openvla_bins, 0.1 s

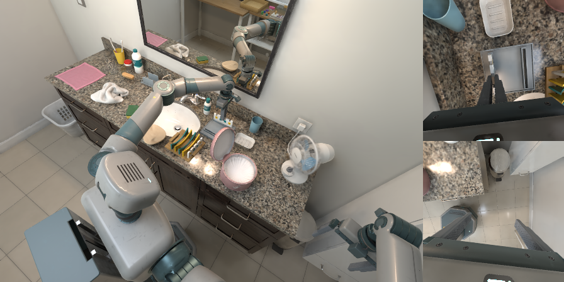R 425 377 691, -11 60 80, 67 63 -39, 128. L 75 -149 1265, -4 63 78, -54 64 -55, 7. Base. Camera 984, 10 -60 -80

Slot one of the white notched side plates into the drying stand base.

128 128 128 128 128 128 255 129 129 129 129 125 130 0 128 128 128
